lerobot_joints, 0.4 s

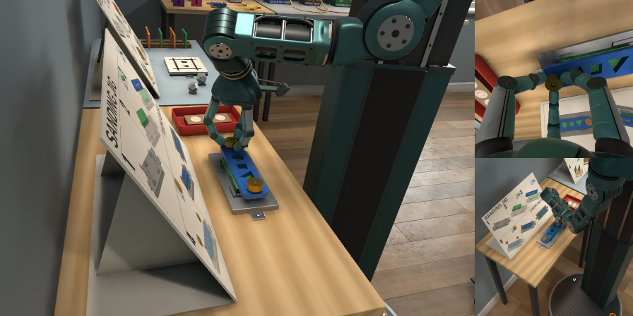R joints 98 13 76 -38 -104 -72, -33 -333 55, 0 0 -100, 86 -51 0, 27, tips 0 -23 150, 19 11 151, -19 11 150. Torso joints 835. Base. Camera 672 -388 432, -86 8 -51, 5 100 9
{"j1.pos": 98.1, "j2.pos": 13.0, "j3.pos": 76.1, "j4.pos": -37.6, "j5.pos": -103.5, "j6.pos": -71.7, "grip.pos": 18, "thumb_x.pos": 0.0, "thumb_y.pos": -22.5, "thumb_z.pos": 150.2, "index_x.pos": 18.8, "index_y.pos": 10.8, "index_z.pos": 151.0, "middle_x.pos": -18.7, "middle_y.pos": 10.8, "middle_z.pos": 150.5, "t1.pos": 834.8, "forward.pos": 0.0, "left.pos": 0.0, "turn_left.pos": 0.0}

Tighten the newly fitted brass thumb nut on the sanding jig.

{"j1.pos": 98.7, "j2.pos": 2.5, "j3.pos": 89.8, "j4.pos": -35.7, "j5.pos": -73.9, "j6.pos": -114.7, "grip.pos": 23, "thumb_x.pos": 0.0, "thumb_y.pos": -25.0, "thumb_z.pos": 150.1, "index_x.pos": 23.7, "index_y.pos": 13.4, "index_z.pos": 150.7, "middle_x.pos": -22.8, "middle_y.pos": 13.4, "middle_z.pos": 150.5, "t1.pos": 834.8, "forward.pos": 0.0, "left.pos": 0.0, "turn_left.pos": 0.0}
